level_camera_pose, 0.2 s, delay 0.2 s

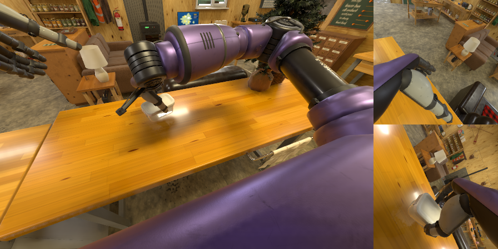R -148 384 535, 23 90 37, -64 -14 75, 64, tips 26 18 218, 27 137 219, 12 79 110, -17 75 98, -39 73 89. L -491 154 516, 30 68 67, 95 -30 -12, 168, tips 26 19 216, 37 -182 218, 7 -183 219, -22 -184 213, -49 -181 180. Camera 470, 1 72 70, 100 -1 0
R463596384523590537436486575064t500500500i500500500m500500500r500500500l500500500 L377538379530568567595470488168t500500500i500500500m500500500r500500500l500500500

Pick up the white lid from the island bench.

R463596386522592534436487576049t501510500i501490499r500500499l501499501
